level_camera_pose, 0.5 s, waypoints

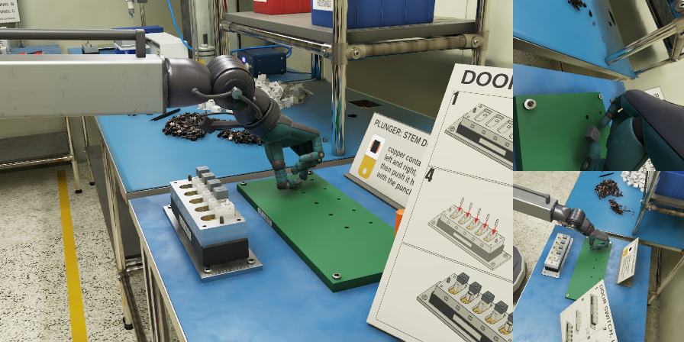R 63 348 896, 28 94 -20, 59 0 81, 10, tips 18 27 104, 18 68 105, 7 36 86, -9 31 79, -18 32 70. Base. Camera 368, -1 34 94, 100 4 0
R516587474528594480559500581010t500500500i500500500m500500500r500500500l500500500 B500500500

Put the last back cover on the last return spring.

R516589474528594480559500581010m500500499r500500499
